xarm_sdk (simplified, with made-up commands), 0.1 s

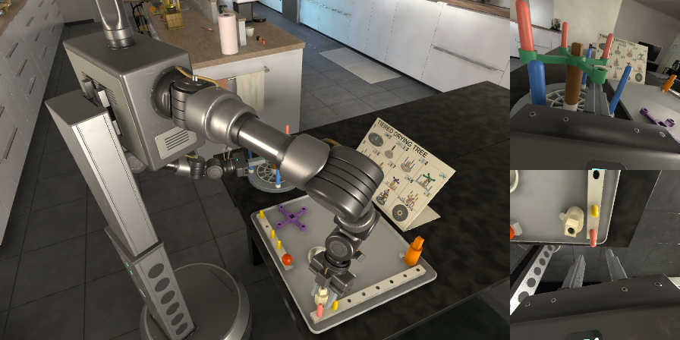R 143 -609 918, -26 2 -97, -9 -100 0, 39. L 463 -62 927, 85 -53 0, -53 -85 0, 0. Base. Camera -272 -827 1753, 52 57 -64, 71 -70 -5
right.set_servo_cartesian([143.0, -608.7, 918.3, 179.9, 15.2, -5.0])
right.set_gripper_position(300)
left.set_servo_cartesian([462.9, -62.3, 927.5, -147.4, -89.9, -64.6])
left.set_gripper_position(0)
base.move(0.0, 0.0, 0.0)

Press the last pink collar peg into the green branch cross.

right.set_servo_cartesian([143.1, -608.5, 918.6, 179.9, 15.1, -5.1])
left.set_servo_cartesian([462.6, -62.2, 927.7, -134.4, -89.9, -77.7])
left.set_gripper_position(3)
